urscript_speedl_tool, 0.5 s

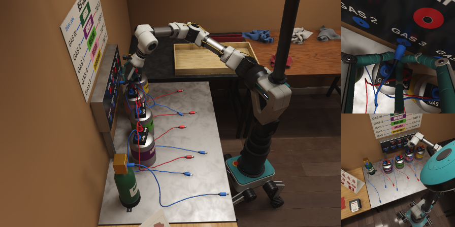R -280 887 1157, -53 85 -1, 6 5 100, 10, tips 0 -14 199, 5 10 197, -6 7 197. Base. Camera 1181, -2 70 71, 100 2 0

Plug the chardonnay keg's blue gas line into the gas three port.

speedl(in_tool([0.024, 0.000, 0.018, 0.02, 0.12, 0.00]), a=5)
rq_move(212)
set_thumb([0.000, 0.007, -0.003])
set_index([-0.007, -0.005, -0.004])
set_middle([0.007, -0.005, -0.005])
set_base([0.000, 0.000, 0.000])
